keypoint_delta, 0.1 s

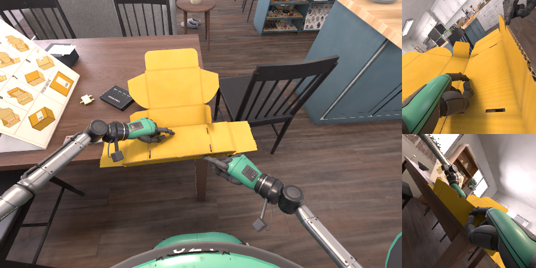R 64 561 247, -50 77 40, -60 -64 48, 0, tips 33 78 95, 27 112 120, 6 40 64, -10 38 58, -22 37 55. L -164 584 378, 24 96 15, -81 29 -51, 0, tips 33 -78 95, 29 -112 121, 5 -40 64, -10 -38 58, -22 -38 54. Base. Head -4 50. Camera 1323, 0 82 57, 100 -1 0

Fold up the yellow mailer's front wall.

R540521483495496504491489507t500500500i500497501m500500500r500500500l501500500 L502517499486502490486505490t500500500i498534506m500500500r500500501l500500500 B500500500 E500500
